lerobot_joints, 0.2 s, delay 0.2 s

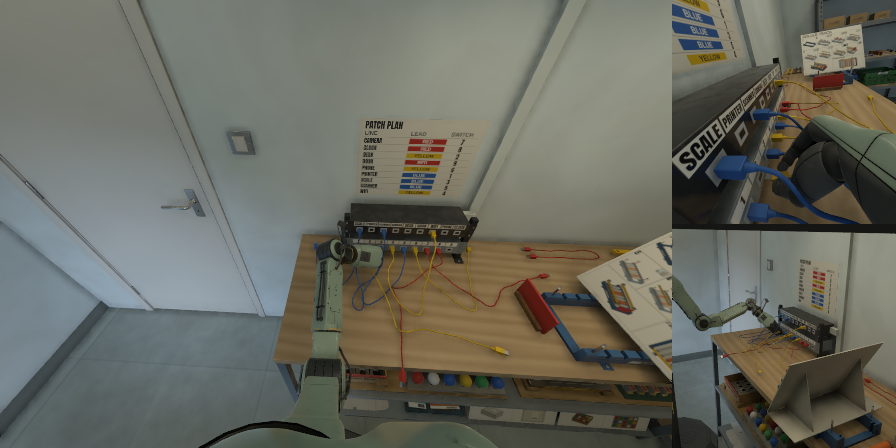R joints 44 25 84 -44 -79 113, 465 -585 73, 40 -55 -73, -83 -56 -3, 2, tips 18 41 149, 21 70 150, 8 55 75, -14 52 67. Torso joints 644. Base. Head -43 41. Camera 93 -57 782, 55 -51 -66, -68 -74 0
{"j1.pos": 44.4, "j2.pos": 24.9, "j3.pos": 84.5, "j4.pos": -43.6, "j5.pos": -78.8, "j6.pos": 113.5, "grip.pos": 2, "thumb_x.pos": 18.0, "thumb_y.pos": 41.3, "thumb_z.pos": 148.7, "index_x.pos": 21.3, "index_y.pos": 70.3, "index_z.pos": 150.4, "middle_x.pos": 8.0, "middle_y.pos": 54.6, "middle_z.pos": 74.6, "ring_x.pos": -13.7, "ring_y.pos": 52.2, "ring_z.pos": 67.3, "t1.pos": 643.6, "forward.pos": 0.0, "left.pos": 0.0, "turn_left.pos": 0.0, "pan.pos": -42.6, "tilt.pos": 41.4}

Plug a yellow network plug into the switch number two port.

{"j1.pos": 44.2, "j2.pos": 27.0, "j3.pos": 81.2, "j4.pos": -44.2, "j5.pos": -79.1, "j6.pos": 115.4, "grip.pos": 0, "thumb_x.pos": 20.5, "thumb_y.pos": 59.0, "thumb_z.pos": 143.3, "index_x.pos": 24.2, "index_y.pos": 53.0, "index_z.pos": 144.3, "middle_x.pos": 7.9, "middle_y.pos": 54.7, "middle_z.pos": 74.6, "ring_x.pos": -13.7, "ring_y.pos": 52.1, "ring_z.pos": 67.4, "t1.pos": 643.7, "forward.pos": 0.0, "left.pos": 0.0, "turn_left.pos": 0.0, "pan.pos": -42.5, "tilt.pos": 41.4}
